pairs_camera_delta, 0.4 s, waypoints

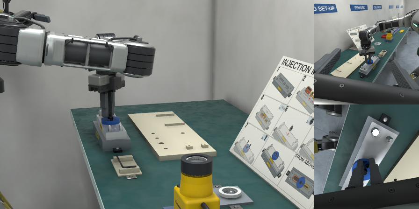R -149 24 1558, 1 97 23, 61 -19 77, 14. L -411 -258 1701, 75 22 -62, -63 51 -59, 110. Base. Camera 471, 0 -97 -24

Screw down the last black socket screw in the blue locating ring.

R: position x=+2 y=+0 z=+2 rotation rx=+0.3 ry=+30.7 rz=+7.6 grip=-13 | L: position x=-1 y=+0 z=+0 | base forward=+0 left=+0 turn_left=+0.1
